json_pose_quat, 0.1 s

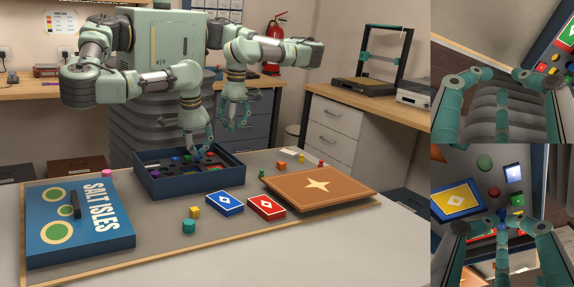R 375 -54 76, -6 20 -98, -60 78 19, 10, tips 0 -13 146, 11 7 146, -12 7 146. L 336 105 124, 1 0 -100, 74 -67 1, 32, tips 0 24 147, 20 -12 147, -21 -12 147. Base. Camera 1250 -615 501, -76 54 -36, 56 82 6
{"right": {"position": [0.375, -0.054, 0.076], "rotation": [0.005, -0.318, 0.942, 0.104], "gripper": 0.010, "thumb": [0.000, -0.013, 0.146], "index": [0.011, 0.007, 0.146], "middle": [-0.012, 0.007, 0.146]}, "left": {"position": [0.336, 0.105, 0.124], "rotation": [0.002, 0.914, 0.405, 0.002], "gripper": 0.032, "thumb": [0.000, 0.024, 0.147], "index": [0.020, -0.012, 0.147], "middle": [-0.021, -0.012, 0.147]}, "base": [0.000, 0.000, 0.000]}

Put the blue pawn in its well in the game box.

{"right": {"position": [0.375, -0.054, 0.075], "rotation": [0.003, -0.317, 0.942, 0.107], "gripper": 0.000, "thumb": [0.000, -0.009, 0.144], "index": [0.007, 0.004, 0.144], "middle": [-0.007, 0.004, 0.143]}, "left": {"thumb": [0.000, 0.023, 0.147], "middle": [-0.021, -0.012, 0.146]}}
